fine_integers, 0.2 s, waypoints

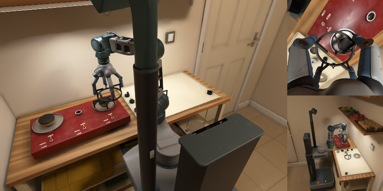R 501 126 191, 0 0 -100, 100 0 0, 139, tips 0 -79 158, 79 0 159, 0 79 159, -79 0 159. Base. Camera -341 304 711, 74 -35 -57, -45 -89 -3
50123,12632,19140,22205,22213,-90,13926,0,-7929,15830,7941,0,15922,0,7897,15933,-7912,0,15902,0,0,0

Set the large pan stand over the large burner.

50407,24250,19698,22157,22348,-36,12444,0,-3051,15547,455,0,14515,0,402,14526,-363,0,14402,-1,0,-2
